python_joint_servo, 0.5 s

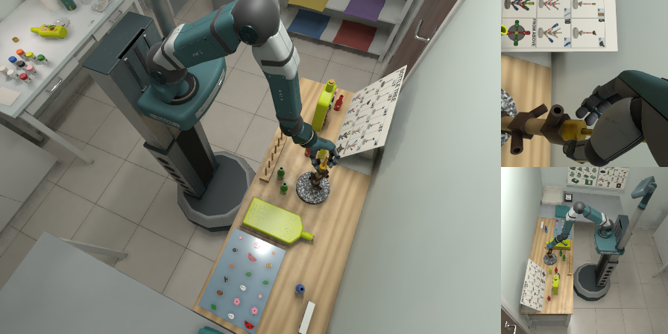R joints -5 49 120 -34 -45, 584 33 256, 30 -40 -86, 77 64 -3, 33, tips 15 23 124, 21 70 125, 4 71 125. Torso joints 858. Base. Camera 550 -421 1163, -21 35 -91, 91 41 -6
arm.servo_j([-0.088, 0.848, 2.100, -0.590, -0.791])
arm.gripper.move(0.033)
arm.move_thumb(0.015, 0.023, 0.124)
arm.move_index(0.021, 0.070, 0.125)
arm.move_middle(0.004, 0.071, 0.125)
torso.move(0.858)
base.move(0.000, 0.000, 0.000)

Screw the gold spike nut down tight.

arm.servo_j([-0.108, 0.967, 2.176, -1.025, -1.109])
